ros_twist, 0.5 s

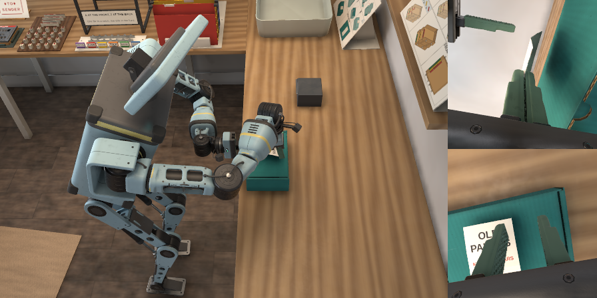R 571 34 923, 21 0 -98, 1 -100 1, 36. L 466 93 888, 100 0 1, 1 1 -100, 0. Base. Camera 522 -1133 2265, -10 66 -75, 100 7 -7

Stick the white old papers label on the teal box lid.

right_twist: {linear: {x: -0.001, y: 0.006, z: -0.004}, angular: {x: 0.00, y: 0.00, z: 0.00}}
right_gripper: {position: 0.036}
left_twist: {linear: {x: -0.001, y: -0.002, z: -0.007}, angular: {x: 0.00, y: 0.00, z: 0.00}}
left_gripper: {position: 0.000}
cmd_vel: {linear: {x: 0.000, y: 0.000}, angular: {z: 0.000}}
